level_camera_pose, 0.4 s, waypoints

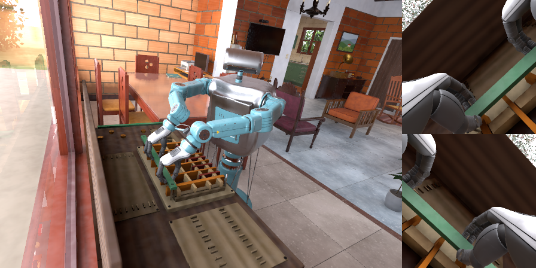R -138 508 862, -1 100 1, -88 0 -47, 19, tips 16 29 124, 24 62 125, 7 62 125. L -60 509 710, -1 100 1, 89 0 45, 19, tips 15 -28 124, 24 -62 125, 7 -62 125. Base. Camera 586, 5 40 92, 99 -13 0
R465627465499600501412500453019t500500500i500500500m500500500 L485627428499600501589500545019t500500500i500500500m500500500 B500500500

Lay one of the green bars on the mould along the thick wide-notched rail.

R465629465500600500411500454004t501517495i499492498m499492497 L485630428500600500589500546004t501481494i499508497m499509496
